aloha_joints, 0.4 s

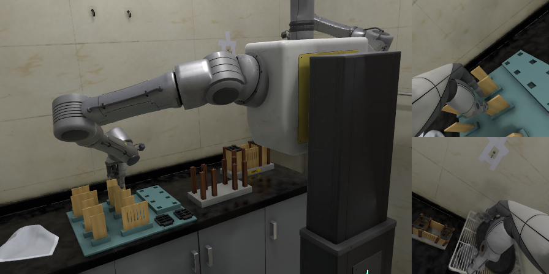R joints 58 88 -34 86 -99 76 -158, 634 -479 533, 0 0 -100, 99 -14 0, 104, tips 9 -10 133, 25 112 135, 7 113 135, -11 113 131. L joints 48 69 -81 103 28 -40 77, 652 368 150, 0 0 -100, -100 1 0, 5, tips 16 -35 134, 17 -65 135, 6 -47 80, -11 -44 71. Torso joints 797. Base. Camera -608 692 647, 84 -48 -25, -51 -86 -5
[0.838, 1.211, -1.412, 1.789, 0.485, -0.707, 1.343, 0.05, 0.016, -0.035, 0.134, 0.017, -0.065, 0.135, 0.006, -0.047, 0.080, -0.011, -0.044, 0.071, 1.012, 1.531, -0.589, 1.507, -1.725, 1.333, -2.755, 1.00, 0.009, -0.010, 0.133, 0.025, 0.112, 0.135, 0.007, 0.113, 0.135, -0.011, 0.113, 0.131, 0.797, 0.000, 0.000, 0.000]

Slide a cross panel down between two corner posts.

[0.781, 1.151, -1.397, 1.717, 0.423, -0.687, 1.365, 0.00, 0.017, -0.040, 0.134, 0.017, -0.062, 0.135, 0.006, -0.047, 0.080, -0.011, -0.043, 0.071, 1.012, 1.531, -0.589, 1.507, -1.725, 1.333, -2.755, 1.00, 0.009, -0.010, 0.133, 0.025, 0.112, 0.135, 0.007, 0.113, 0.135, -0.011, 0.113, 0.131, 0.797, 0.000, 0.000, 0.000]
